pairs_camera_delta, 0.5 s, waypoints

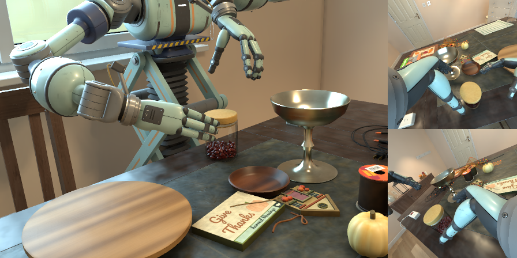R -4 -17 916, 53 18 83, 81 17 -56, 96, tips 15 -12 123, 21 106 124, 4 106 125, -13 107 122. L 88 -138 985, -16 98 11, -72 -19 66, 96, tips 15 12 123, 21 -106 124, 4 -106 125, -13 -107 122. Camera 385, -5 -95 -31

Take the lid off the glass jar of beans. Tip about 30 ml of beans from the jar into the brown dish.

R: position x=+23 y=+32 z=+14 rotation rx=+9.5 ry=+0.8 rz=-8.8 | L: position x=-14 y=+36 z=-5 rotation rx=-2.6 ry=-1.1 rz=+2.0
